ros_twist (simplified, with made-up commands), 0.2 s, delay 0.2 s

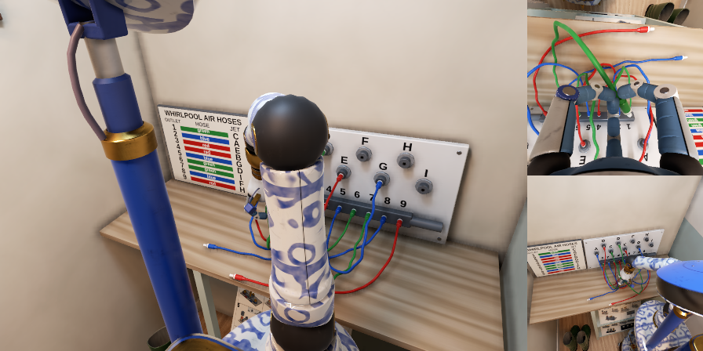R 338 219 1100, 15 6 -99, 41 90 12, 3, tips 0 -8 132, 11 6 133, -7 1 132. Base. Camera -292 -167 1655, 73 46 -50, 49 -87 -7

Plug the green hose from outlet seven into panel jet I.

twist: {linear: {x: 0.111, y: -0.214, z: 0.009}, angular: {x: 0.05, y: 0.00, z: -0.42}}
gripper: {position: 0.000}
thumb: {thumb_x: 0.000, thumb_y: 0.000, thumb_z: 0.000}
index: {index_x: 0.000, index_y: 0.000, index_z: 0.000}
middle: {middle_x: 0.000, middle_y: 0.000, middle_z: 0.000}
cmd_vel: {linear: {x: 0.000, y: 0.000}, angular: {z: 0.00}}
